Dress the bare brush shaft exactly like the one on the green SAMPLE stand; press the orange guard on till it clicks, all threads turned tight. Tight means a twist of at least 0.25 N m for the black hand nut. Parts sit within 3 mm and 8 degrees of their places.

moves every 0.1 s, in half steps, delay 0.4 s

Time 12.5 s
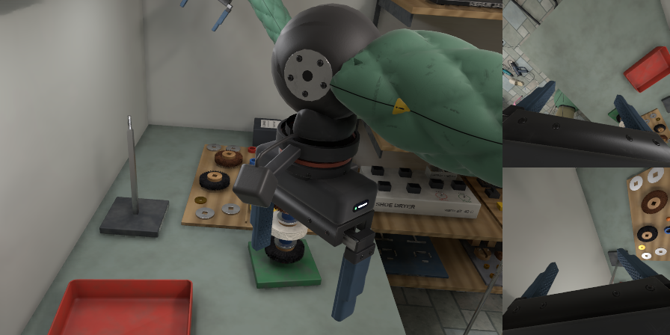C528 R463566617446584496583554487110e570611580 L518577337500600500439500579110e634539285

R523470524506504506500e479500482
R521476524501510508500e478504480
R521478524497514510500e478504480
R521480524495516510500e478504480
R523480524493516511500e478504478
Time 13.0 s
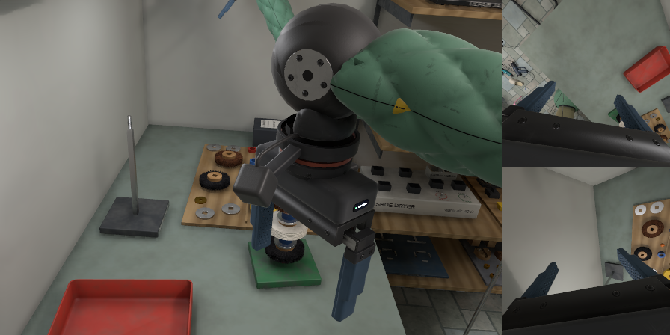C528 R468557622442581506582557505110e565610576 L518577337500600500439500579110e634539285

R523480524491516510500e480504477
R523482524491516510500e477502476
R524484526489520510500e474502473
R524486528485524512500e473502471
R525488529479528513500e476502474
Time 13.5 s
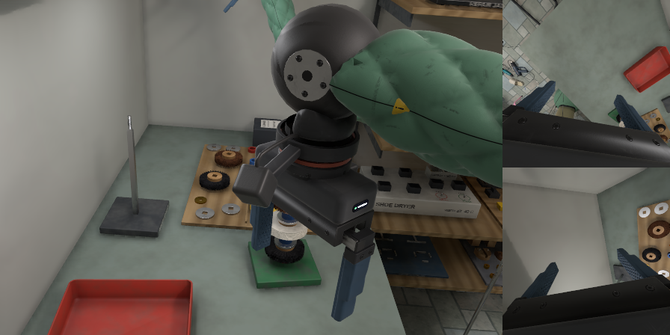C528 R473552629437577510576564493110e559611571 L518577337500600500439500579110e634539285

R528490533472536518500e476504472
R529494535467540520500e475504471
R531496536461544522500e473502469
R529500536457546521500e472500467
R529502536455546522500e472498467
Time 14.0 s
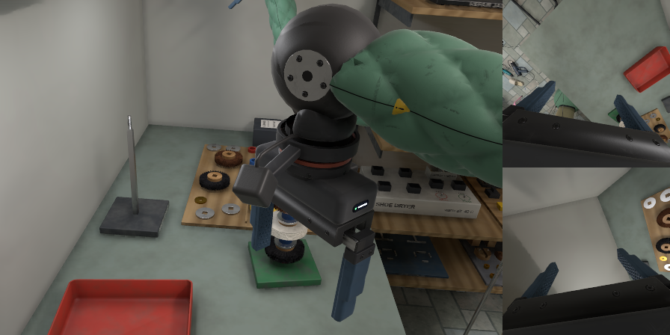C528 R478550636431571513565569468110e553611564 L518577337500600500439500579110e634539285

R531506534454544520500e471494465
R530508532454544520500e473496465
R529510530452544521500e471492464
R529512528454542520500e471490465
R529518528452542521500e472488467
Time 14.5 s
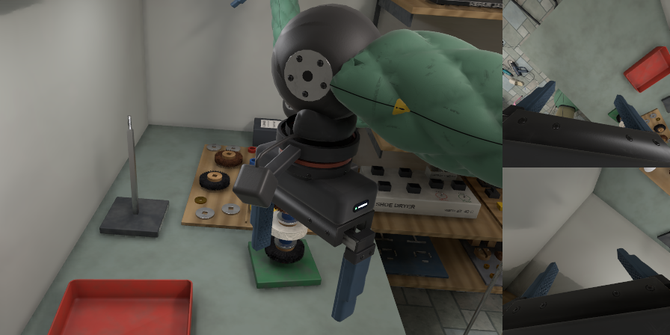C528 R484550645425564516535560428110e547610558 L518577337500600500439500579110e634539285

R526520527451540519500e473488465
R527520524451540519500e473484465
R526520521451538519500e473482465
R525524517450538519500e472480463
R522528516449538518500e472478463
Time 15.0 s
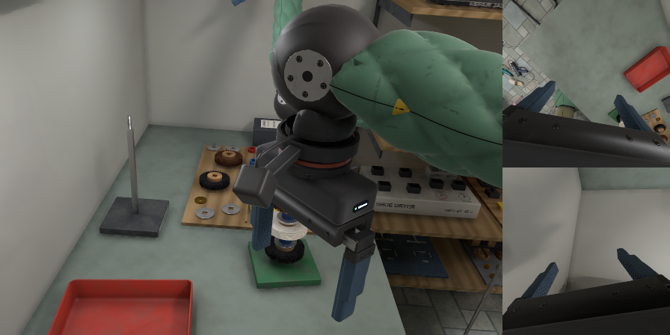C528 R491555653420557521490521403110e539606549 L518577337500600500439500579110e634539285

R520526514451536517500e476476466
R519528512451534517500e476472466
R518530511451534517500e478474465
R517530507450534515500e478472467
R516528505452532514500e480472467
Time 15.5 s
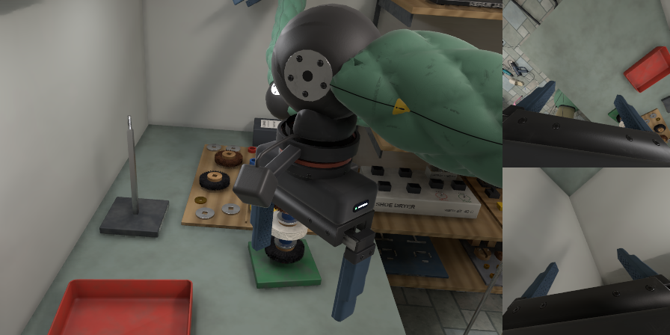C528 R496561658419553523460478411110e534600542 L518577337500600500439500579110e634539285

R513530502450532515500e479468465
R513528500452530514500e481464470
R512532498451530512500e482462472
R511530496453528512500e484462472
R508528493453528512500e486466471
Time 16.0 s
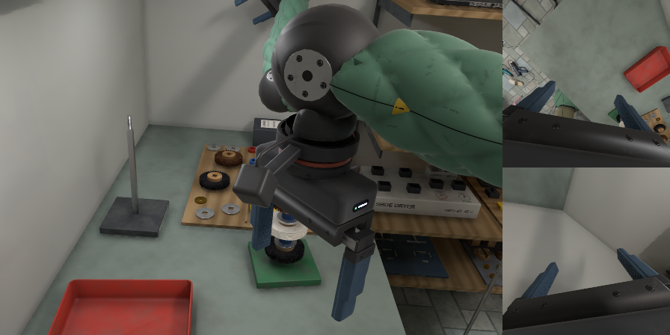C528 R500571661418552524444436448110e528590534 L518577337500600500439500579110e634539285

R508528491453528512500e486462473 Le483504512
R505528490455526511500e486462473
R504526488455524511500e490464478
R504524486457522511500e492464477
R504526486458522508500e493462479
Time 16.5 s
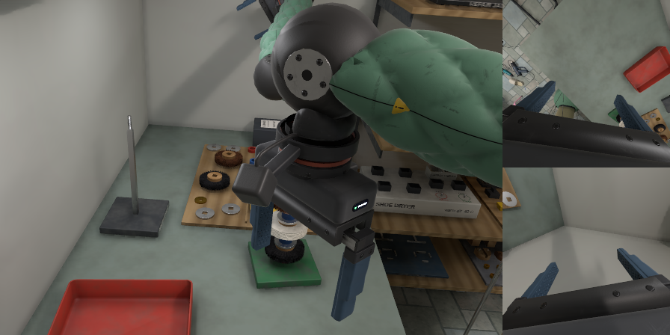C528 R502579660418552523445416496110e525579528 L518577337500600500439500579110e634539285

R501526485458522508500e493462475
R500518483460522507500e494456477
R500520481460520507500e496462482
R500516481462518507500e497466484
R500520481462518507500e499464484
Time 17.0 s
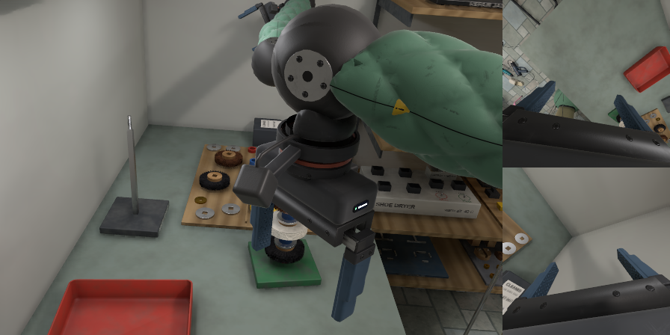C528 R502587657418554520457419539110e523568524 L518577337500600500439500579110e634539286

R500518481463518504500e499464485
R497514480463518504500e500462483
R497512480468516505500e501464485
R497512478468516505500e502468487
R497510480469514502500e502468489
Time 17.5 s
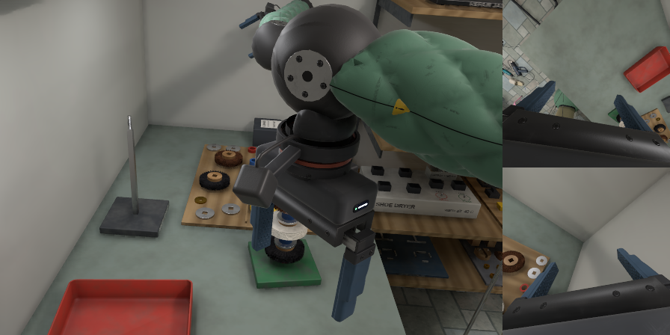C528 R501593652417554515471436571110e523557521 L518577337500600500439500579110e634539285

R500510481469514502500e504470492
R500508481472512503500e504472492
R497506480473512503500e504474492
R497506480473512503500e504474492
R497504480475510502500e504476492
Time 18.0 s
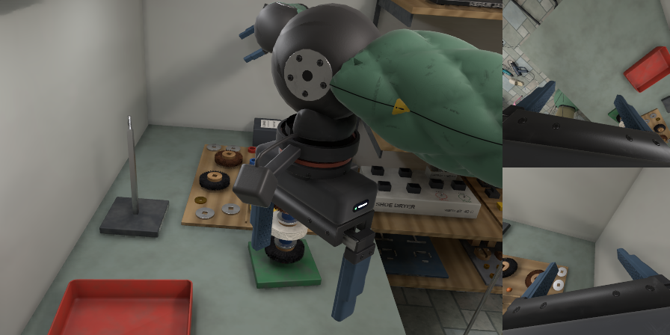C528 R499597647418556511485460590110e524547519 L518577337500600500439500579110e634539285

R498504482477510501500e504478494
R499502484477508501500e504480494
R499502485479508501500e504480494
R499502485481508500500e504484499
R497500484482508502500e502486495
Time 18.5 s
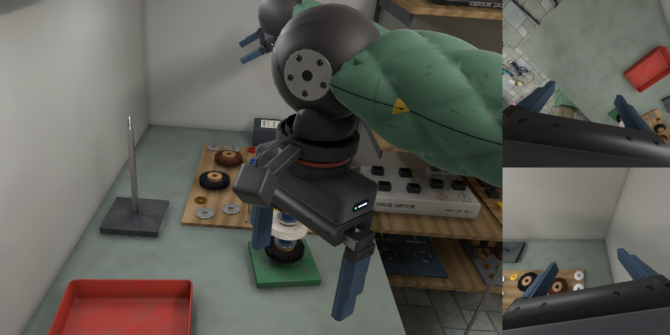C528 R498600642417556507494480598110e526541518 L518577337500600500439500579110e634539285

R499500485484506501500e502486495
R500498487485506501500e503486497
R501498489487504500500e503488497
R501498489487504500500e503492497
R501498491489504499500e503492497
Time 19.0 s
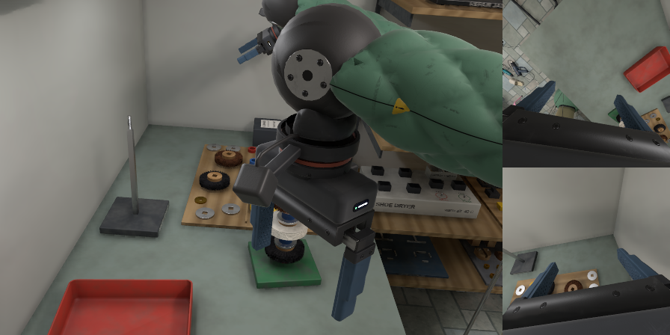C528 R496601638417555503503499600110e528534518 L518577337500600500439500579110e634539285

R501498491492504501500
R502498493492504501500
R502498495494502500500
R503496497496502499500
R503496497
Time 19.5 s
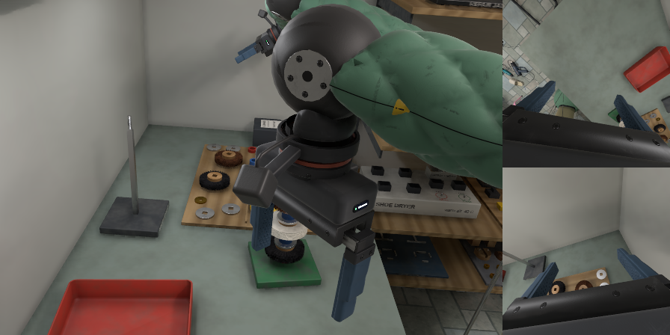C528 R495602635417556500507510599110e529530517 L518577337500600500439500579110e634539286

R503496497498500501500
hold
hold
R511494501500506500460
R517498500501512497460
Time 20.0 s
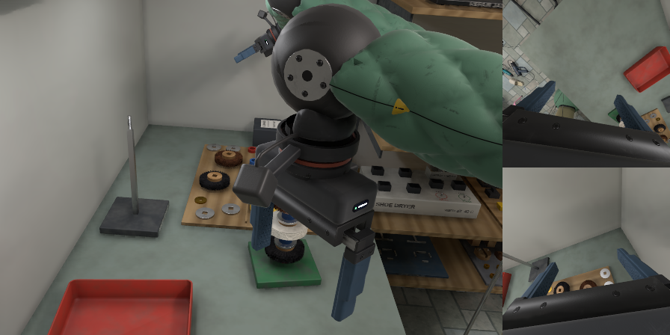C528 R495602634417556499509514599110e530529517 L518577337500600500439500579110e634539286

R521530499502520495460
R525566500504528492460
R526590502504532492475
R526592502504536492500
R528592501503538490500
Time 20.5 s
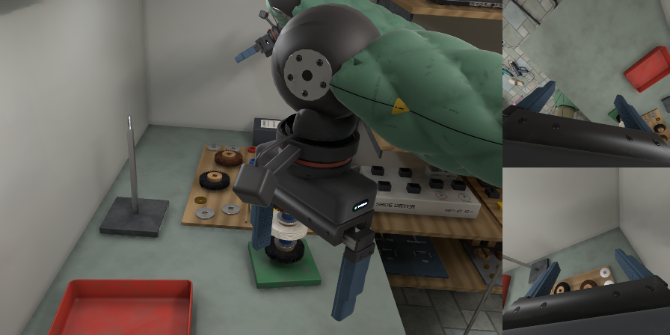C528 R497603634418556504514514598081e529529514 L518577337500600500439500579110e634539285

R527584499503536490500
R527586499501538489500
R525584500501538489500
R523586500501538489500
R526586502501538489500
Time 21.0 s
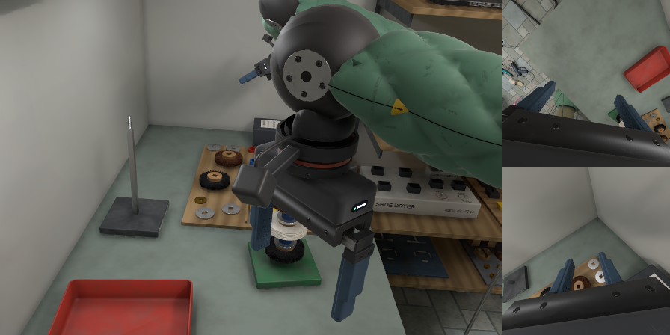C528 R502624634425561526540510591045e525535509 L518577337500600500439500579110e633539286

R526588502499536490500
R524590502499534490500
R520584502497530492500
R515576499498526494500
R510564499499518496500
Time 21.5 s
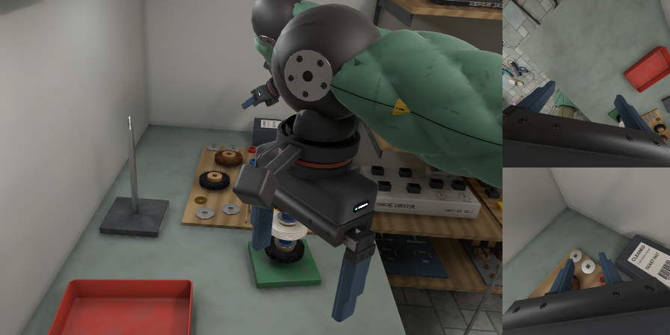C528 R508646635443566549568505573045e521542504 L518577337500600500439500579110e633539286

R506550498499510496500
R504536499499506498500
R504522499
R504510501
hold
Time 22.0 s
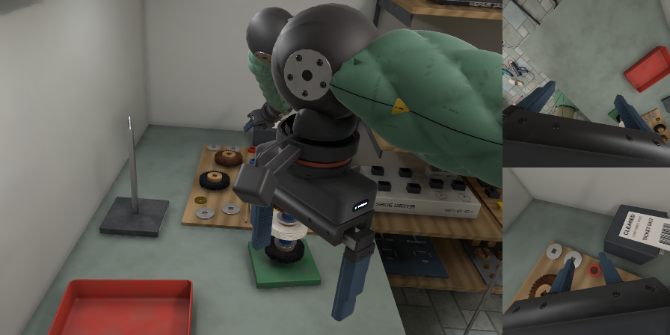C528 R512668635461570560584501554045e519552504 L518577337500600500439500579110e634539286

hold
hold
R508516504
R509534508e496542506
R509544508
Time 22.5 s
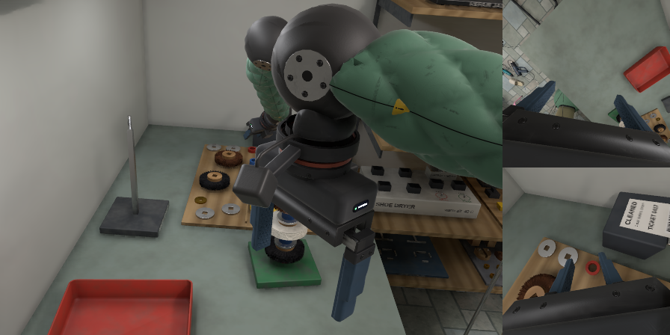C528 R512674635463571560585500552045e519556505 L518577337500600500439500579110e634539285

R503540501
R502532499
R504526499
R504518499
R504510499
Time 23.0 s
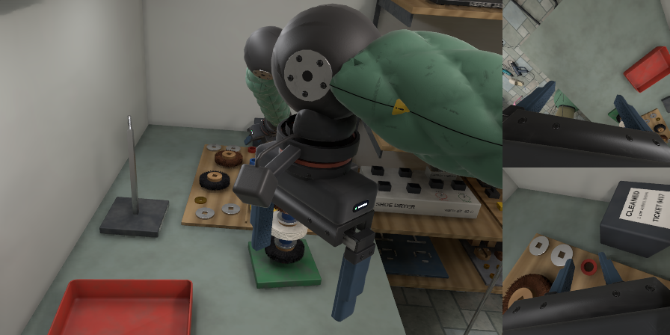C528 R513682636463571560586500552045e519562507 L518577337500600500439500579110e633539286

R502504499
hold
hold
R502496499500500500460
R502496499500500500460
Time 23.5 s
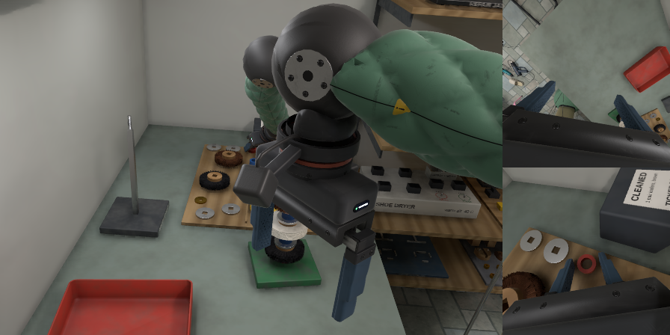C528 R513688636463571560586500552045e518567508 L518577337500600500439500579110e634539285

R502496499500500500460
R503496501500500500469
R504492501
R504482501
R502468499
R502452499
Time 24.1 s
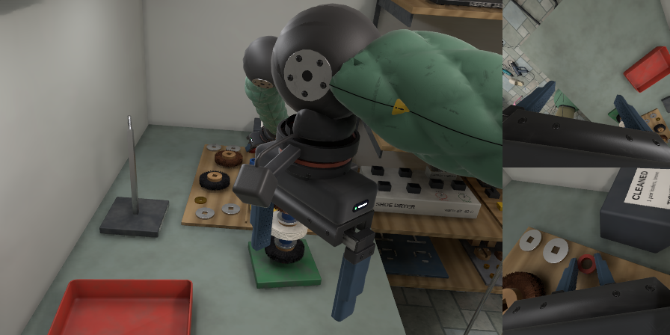C528 R513688636463571560585500552031e518567508 L518577337500600500439500579110e634539286

R502440499
R504444499e500472487
R502454499
R502474499
hold
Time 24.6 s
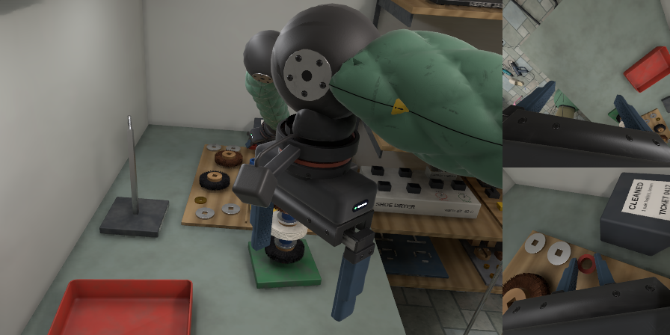C528 R513683636463571560585500552031e519563508 L518577337500600500439500579110e634539286

hold
hold
R500474500500498500500
R493448498500494500500
R478428491500488500500
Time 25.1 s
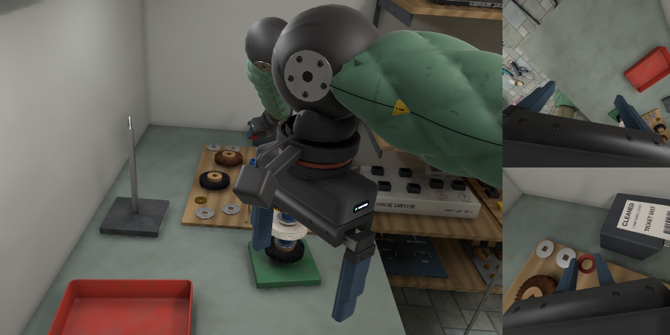C528 R513674636463571560586500552031e519557506 L518577337500600500439500579110e633539286

R461420486500482500500
R439416483500476500500e505456477
R421422481501472502500e505462477
R409432476501470502500
R405440471500468500500
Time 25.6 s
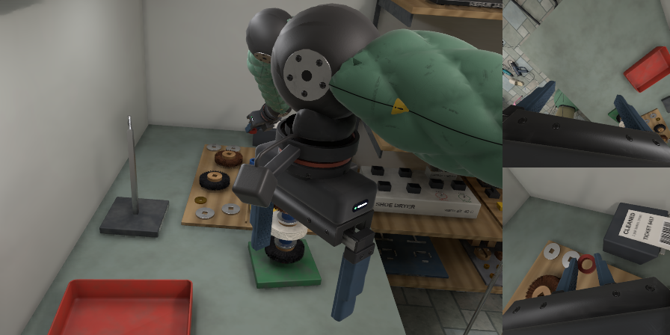C528 R511666635461571559583500555031e520550504 L518577337500600500439500579110e634539285

R404440467500466500500
R407442462501466502500
R409440457501464502500
R413438450500462500500
R424440444498462501500
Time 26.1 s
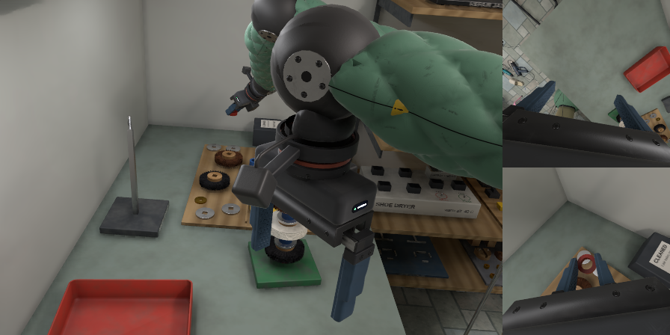C528 R490648630448571547567500574031e522538500 L518577337500600500439500579110e633539286

R430438437498462501500
R437438433501462502500
R446438428501462502500
R451438420500460500500
R460438414500460500500
